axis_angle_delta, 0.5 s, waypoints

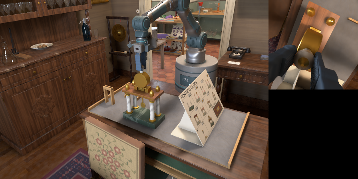R 681 -85 365, 2 1 -100, -99 -12 -2, 32. Base. Camera 1615 543 796, -71 -54 -45, -58 82 -6

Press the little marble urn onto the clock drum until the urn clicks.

position: -0.1 0.0 -1.1; rotation: -0.07 0.99 -0.07 1.0; gripper: 2.3
base: 0.0 0.0 0.0
